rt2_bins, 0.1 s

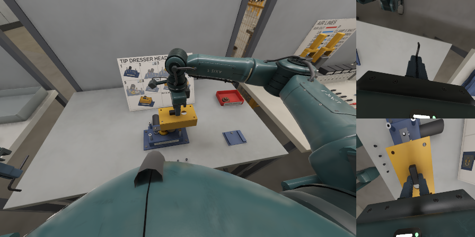R 452 -70 1028, 0 0 -100, 100 0 0, 16. L 277 422 1048, 0 0 -100, 0 100 0, 4. Base. Head -10 50. Camera 106 -13 1398, 63 -11 -77, -17 -99 0

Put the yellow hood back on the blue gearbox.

0 126 141 126 128 128 128 255 128 128 128 128 128 128 254 128 128 128 128 128
